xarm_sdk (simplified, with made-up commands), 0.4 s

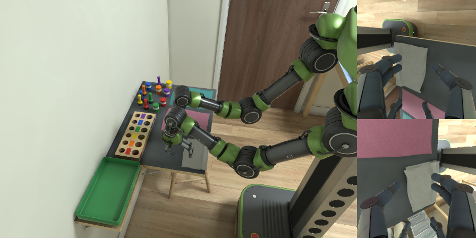R 596 -75 70, -43 0 -90, -90 0 43, 60, tips 0 -39 145, 12 38 147, -12 38 147. L 597 68 69, -43 0 -90, 90 0 -43, 60, tips 0 39 146, 12 -38 147, -12 -38 147. Base. Camera 466 843 1045, 14 -71 -69, -98 -19 0
right.set_servo_cartesian([596.1, -75.2, 69.8, 154.8, -0.1, -89.9])
right.set_gripper_position(408)
right.move_thumb(0.0, -39.5, 145.4)
right.move_index(11.5, 38.2, 147.1)
right.move_middle(-11.5, 38.0, 146.8)
left.set_servo_cartesian([596.8, 67.9, 69.4, -154.8, 0.1, 89.9])
left.set_gripper_position(404)
left.move_thumb(0.0, 39.3, 145.6)
left.move_index(11.5, -37.9, 146.8)
left.move_middle(-11.5, -37.7, 146.8)
base.move(0.0, 0.0, 0.0)

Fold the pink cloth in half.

right.set_servo_cartesian([582.3, -75.6, 81.4, 172.3, -0.2, -90.0])
right.set_gripper_position(410)
right.move_thumb(0.0, -39.2, 145.3)
right.move_index(11.5, 38.5, 147.0)
right.move_middle(-11.5, 38.2, 146.7)
left.set_servo_cartesian([582.3, 67.8, 80.9, -172.3, 0.1, 89.8])
left.set_gripper_position(406)
left.move_thumb(0.0, 39.7, 145.5)
left.move_index(11.5, -38.2, 146.5)
left.move_middle(-11.5, -38.4, 146.9)
